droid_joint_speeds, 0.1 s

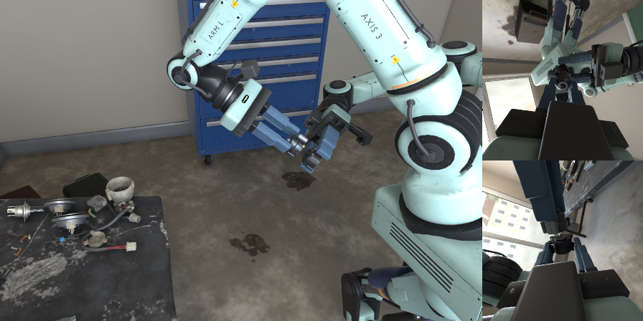R joints -3 87 59 94 -7 47 -39, 81 297 128, -80 58 -15, 42 37 -83, 43. L joints 38 14 -14 106 5 97 -23, 104 351 169, -43 -73 -53, 62 -66 42, 28. Torso joints 275. Camera -449 584 532, 79 -21 -57, -25 -97 0

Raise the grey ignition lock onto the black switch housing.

[-0.06, 0.11, 0.11, -0.22, -0.03, 0.20, -0.18, 0.69, 0.00, 0.00, 0.00, -0.01, 0.00, 0.00, 0.00, 0.86, 0.000]
